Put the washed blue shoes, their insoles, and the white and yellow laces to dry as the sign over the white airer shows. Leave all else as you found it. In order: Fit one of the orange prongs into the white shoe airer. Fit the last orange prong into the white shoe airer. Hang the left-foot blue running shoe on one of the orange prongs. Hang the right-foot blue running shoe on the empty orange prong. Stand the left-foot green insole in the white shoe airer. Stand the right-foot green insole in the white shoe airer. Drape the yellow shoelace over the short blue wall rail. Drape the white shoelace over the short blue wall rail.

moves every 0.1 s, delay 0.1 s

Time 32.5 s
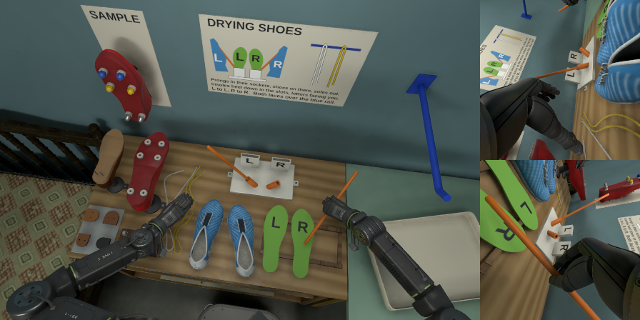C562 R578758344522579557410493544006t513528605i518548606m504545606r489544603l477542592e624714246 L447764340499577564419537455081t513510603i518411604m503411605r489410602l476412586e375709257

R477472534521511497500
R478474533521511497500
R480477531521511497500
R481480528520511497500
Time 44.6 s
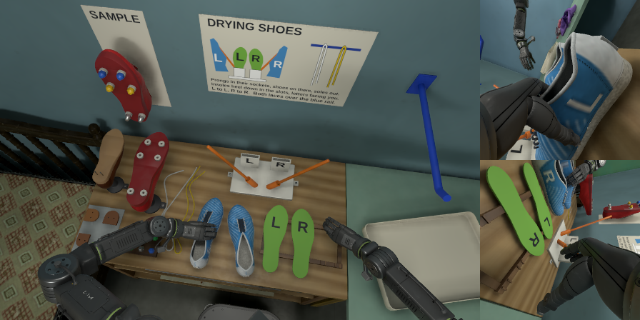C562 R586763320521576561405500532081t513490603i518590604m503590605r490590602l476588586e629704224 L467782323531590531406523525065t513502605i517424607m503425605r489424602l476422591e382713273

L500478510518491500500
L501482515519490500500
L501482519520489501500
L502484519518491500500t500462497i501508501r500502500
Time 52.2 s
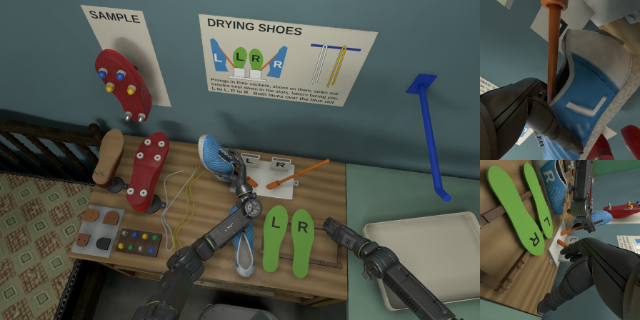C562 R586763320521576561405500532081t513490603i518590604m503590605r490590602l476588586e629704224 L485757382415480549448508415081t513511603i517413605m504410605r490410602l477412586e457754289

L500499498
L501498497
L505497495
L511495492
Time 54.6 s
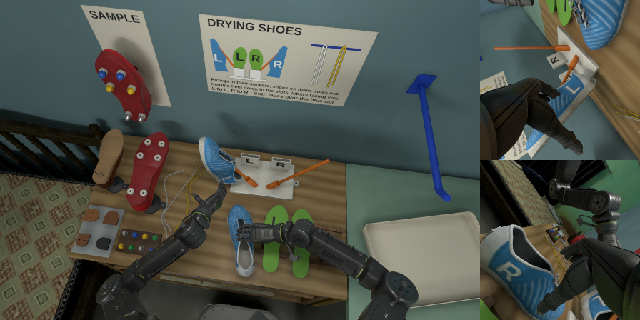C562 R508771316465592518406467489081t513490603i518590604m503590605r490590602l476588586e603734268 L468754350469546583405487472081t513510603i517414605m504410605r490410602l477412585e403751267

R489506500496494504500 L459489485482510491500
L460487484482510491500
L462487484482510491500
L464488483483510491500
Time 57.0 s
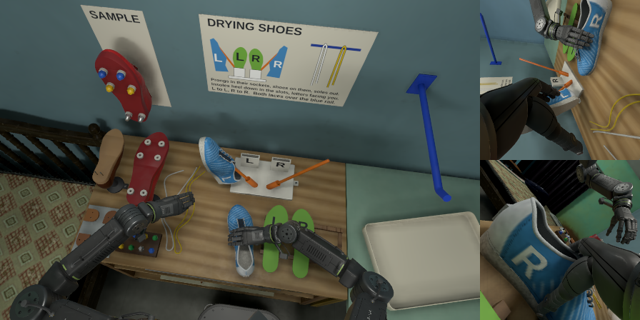C562 R503788316461591513408463485081t512488603i518590604m503590605r490590602l476588586e595743268 L447748340499577564400500497081t513510603i517413605m504410605r490410602l477412585e376714257

Rt500502501i500498501
hold
hold
Rt500501500i500499500m500495500r500495500l500497502
hold
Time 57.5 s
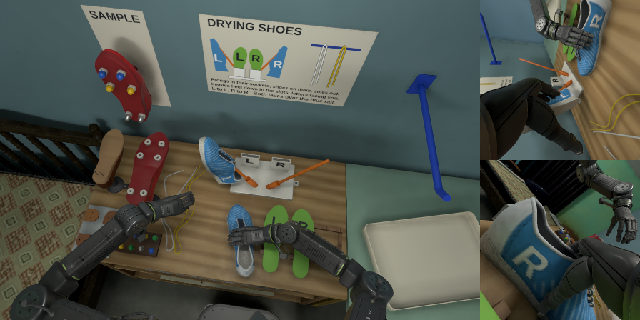C562 R503788316461591513408463485081t512489603i518590604m503590605r490590602l476588586e595743268 L447748340499577564400500497081t513510603i517413605m504410605r490410602l477412585e376714257

Rm500495500
Rm500495500r500496500l500497502
Rm500495500l500496502
Rm500495500r500496500
Rm500495500r500496500l500497501
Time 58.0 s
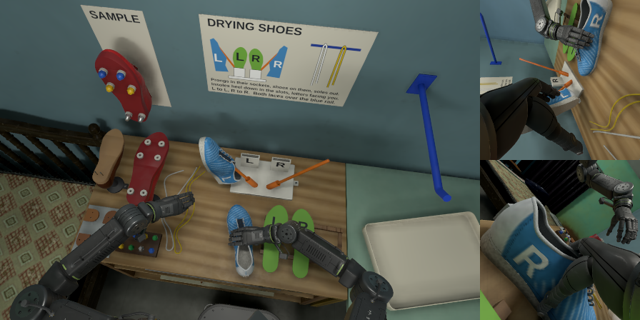C562 R503789316461591513408463485081t512489603i518589604m504581605r490582603l476582589e595743268 L447748340499577564400500497081t513510603i517413605m504410605r490410602l477412585e376714257

Rm500495500l500497501
Rt501508503i500492502m500499500r500496500l500497501
Rt501524504i500484503m500496500
Rt501538503i500478503m500491500r500496500
Rt501542501i500482502m500488499r500494500
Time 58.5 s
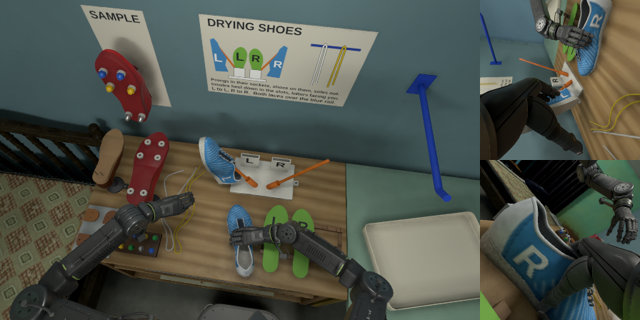C562 R503788316461591513408463485075t513493604i518581606m504579605r490579602l476578590e595743268 L447748340499577564400500497081t513510603i517413605m504410605r490410602l477412585e376714257

R500500499500500500500t501542500i500485501m500486499r500493500l500499501
Rt501541499r500493500l500498501
Rm500486499r500492500
R501500499r500492500
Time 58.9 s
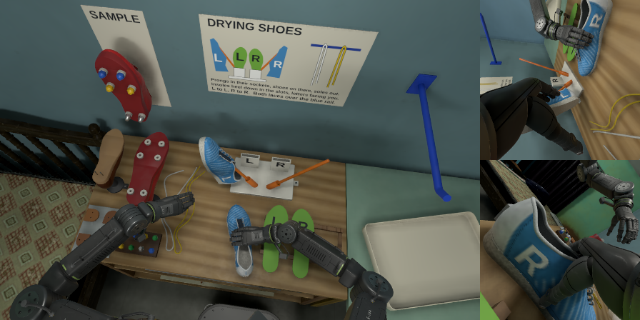C562 R503788316462592513408464485067t512497605i518577606m503577605r490578602l476578591e595743269 L447748340499577564400500497081t513510603i517413605m504410605r490410602l477412585e376714257

hold
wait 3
R501499499t500538498r500492500l500499501
R501498499
R501492499
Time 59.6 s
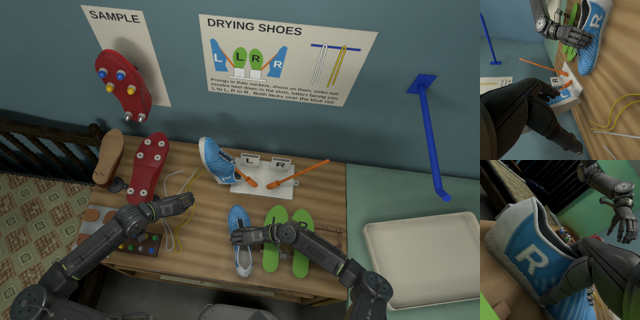C562 R503789316462592513408464485066t513497605i518576606m503576605r490577602l476576591e595743268 L447748340499577564400500497081t513510603i517413605m504410605r490410602l477412585e376714257

R501484500500501500500
R502476500502503500500e510487504
R504472501506505500500t497538498r501492500e514483502
R507473501510507499500
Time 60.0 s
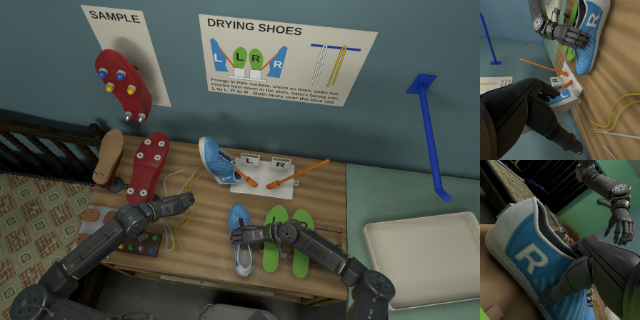C562 R503783317462591515408464487065t514497605i518575606m503575605r489576602l477575592e598739269 L447748340499577564400500497081t513510603i517413605m504410605r490410602l477412585e376714257

R511477502514510498500
R514481504516511497500
R517483505517512497500
R520482506518512497500t496537498
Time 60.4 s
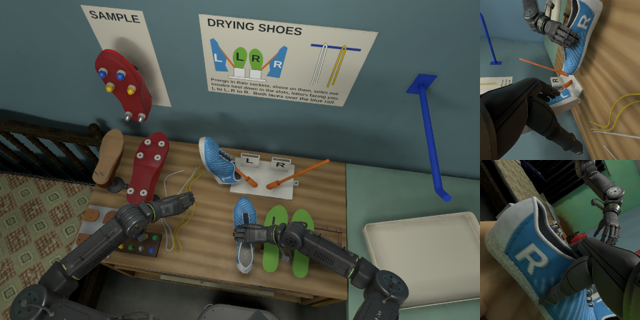C562 R506777318467589530406468491065t514497605i518575606m503575605r490575602l477575592e603735267 L447748340499577564400500498081t513510603i517413605m504410605r490410602l477412585e376713257

R524481507518512497500
R527480507518513496500
R531480508518513495500
R535478508518513494500
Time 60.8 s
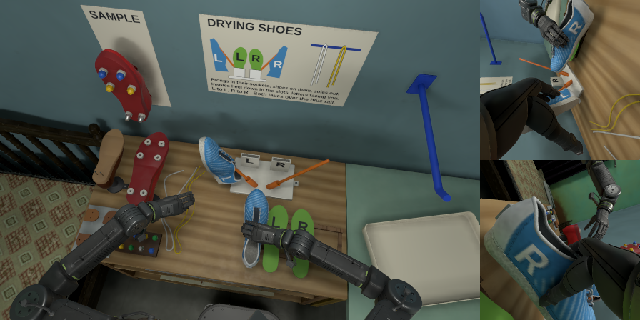C562 R514770322476582552404473499065t513497605i518575606m503575605r490575602l477575592e609734261 L447748340499577564400500498081t513510603i517413605m504410605r490410602l477412585e376713257

R539476509518513494500
R542474509518513493500
R545472509517514493500t495537499i500491500m501489499l499500500
R547470509517514493500
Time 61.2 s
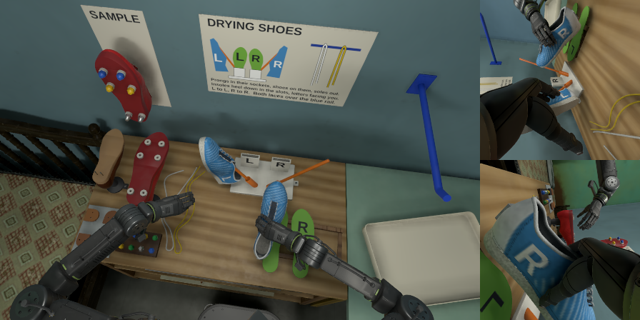C562 R529761326493569573403479511065t513497605i518575606m503575605r490575602l477575592e616734248 L447748340499577564400500498081t513510603i517413605m504410605r490410602l477412585e376714257

R549469510516514492500
R550468511516515492500
R551467512516515491500
R550467513515516491500
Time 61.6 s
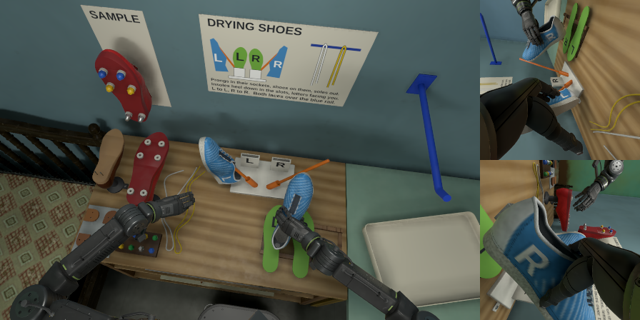C562 R546750330512554584404485524065t512496605i518574606m504575606r490575602l476575592e620730239 L447748340499577564400500498081t513510603i517413605m504410605r490410602l477412585e376714257

R549467515515516491500
R546467517514516491500
R544468519513517491500
R540469521512517491500
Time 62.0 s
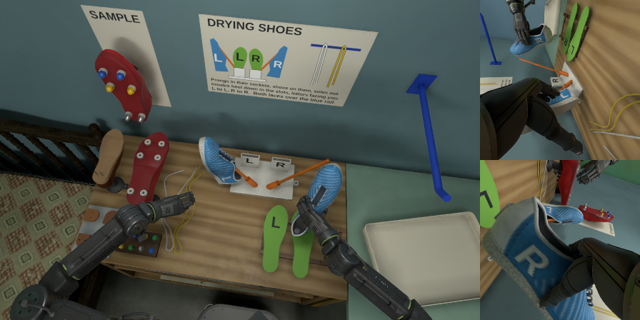C562 R564739336533537587409489539066t512496605i518574606m504575606r490575602l476575592e623727236 L447748340499577564400500497081t513510603i517413605m504410605r490410602l477412585e376714257

R537471523512517490500
R533472525512517490500
R529473526511517490500
R526475527510518491500
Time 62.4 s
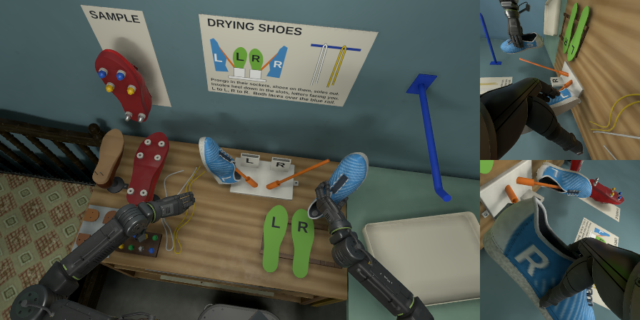C562 R577728344553520582417492555066t512496605i518574606m504575606r490576602l476575592e621729240 L447748340499577564400500497081t513510603i517413605m504410605r490410602l477412585e376714257

R522477529510518490500
R518480529510518490500
R515482529509518490500
R512484528509519490500
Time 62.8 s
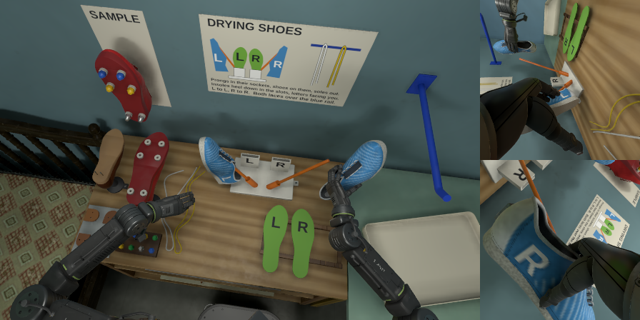C562 R586720354570504571429493571066t512496605i518574606m504575606r490576602l476575592e614735250 L447748340498577564400500497081t513510603i517413605m504410605r490410602l477412585e376714257

R508486527508519491500t496536499i500492500m500490499r500492501l500499500
R505489525507518491500
R502491523506517492500
R499493520505514493500r501494500l499501500
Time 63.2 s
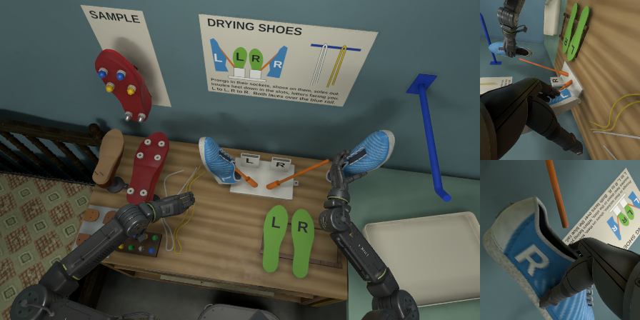C562 R590715362584490553446492584066t512496605i518574606m504575606r490575603l477574592e604740261 L447748340498577564400500497081t513510603i517413605m504410605r490410602l477412585e376713257

R497495515504510494500
R497497509
R498498504
hold
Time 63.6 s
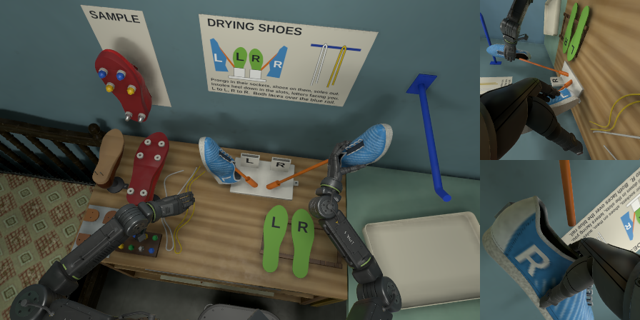C562 R589713367589483543455492589066t512496605i518574606m504575606r490576603l476576592e598741267 L447748340499577564400500497081t513510603i517413605m504410605r490410602l477412585e376713257

hold
hold
R496502499
R491505500501500499500
R483511500502500498500
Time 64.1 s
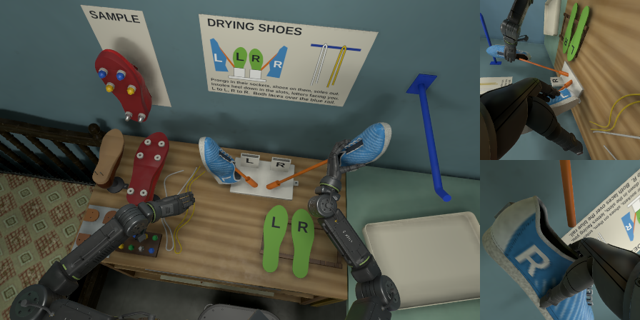C562 R589714368589483543455492589066t512496605i518574606m504575606r490576603l476576592e598742267 L447748340499577564400500497081t513510603i517413605m504410605r490410602l477412585e376713257

R477516501502500497500t497535499r500494500l500498501
R473522501502500498500e483511505
R473525501501500500500e482511505
R476530501501499502500e482512503
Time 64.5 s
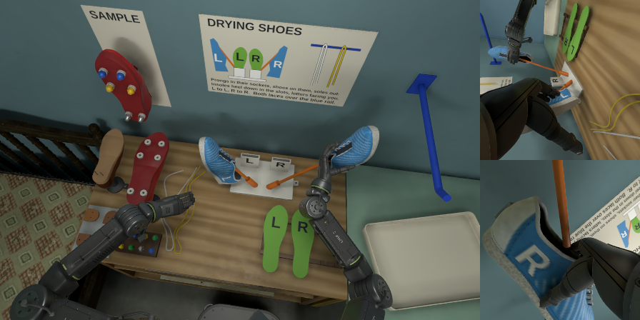C562 R581720368588480542455491589066t512497605i518574606m504575606r490576603l477575592e592745269 L447748340499577564400500497081t513510603i517413605m504410605r490410602l477412585e376713257

R479532501500499504500e482512501
R481535502500499504500
R483535502500499505500
R484535502499500505500
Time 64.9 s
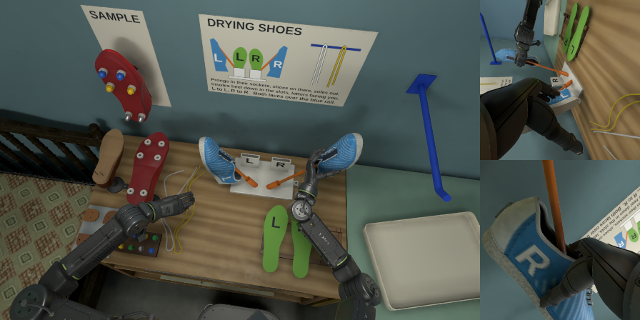C562 R574730369589483543455489589066t512497605i518574606m504575606r490576603l477574592e588749269 L447748340499577564400500497081t513510603i517413605m504410605r490410602l477412585e376713257

R485534502499500505500
R486531502498502504500
R487530501498503504500t498535499r500493500l499500500
R487528501497503503500
